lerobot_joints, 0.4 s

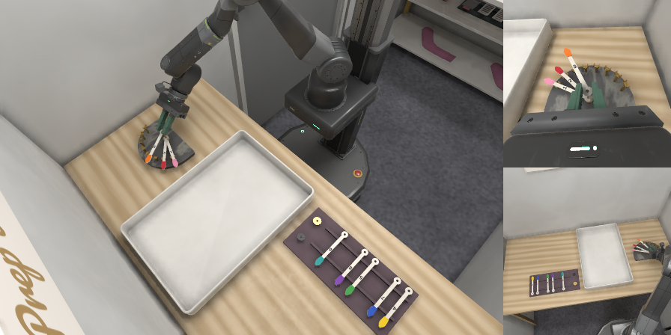R joints 36 47 80 75 34 78, 633 -284 911, 79 10 -61, 13 -99 0, 18. Torso joints 441. Base. Camera 834 492 1864, -29 -39 -87, -73 68 -7
{"j1.pos": 35.8, "j2.pos": 46.7, "j3.pos": 79.8, "j4.pos": 75.5, "j5.pos": 34.3, "j6.pos": 77.9, "grip.pos": 16, "t1.pos": 441.0, "forward.pos": 0.0, "left.pos": 0.0, "turn_left.pos": 0.0}

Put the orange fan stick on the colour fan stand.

{"j1.pos": 36.0, "j2.pos": 47.6, "j3.pos": 79.8, "j4.pos": 76.8, "j5.pos": 34.2, "j6.pos": 76.2, "grip.pos": 0, "t1.pos": 441.0, "forward.pos": -0.2, "left.pos": 0.1, "turn_left.pos": 0.0}
